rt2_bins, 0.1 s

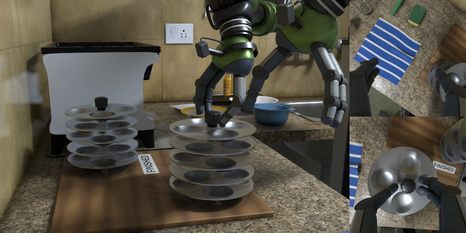R 481 186 1031, 27 -13 -95, 26 -94 20, 41, tips 0 -29 145, 12 29 146, -12 29 146. L 452 391 1079, 31 15 -94, 42 -91 -1, 120, tips 0 69 145, 12 -68 147, -12 -68 147. Camera 769 871 1188, -28 -93 -22, -96 29 0

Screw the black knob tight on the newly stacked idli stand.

0 129 127 128 128 129 172 167 128 128 128 128 128 128 128 128 128 128 128 128 128 128 128 12 128 128 128 128 128 128 128 128 128
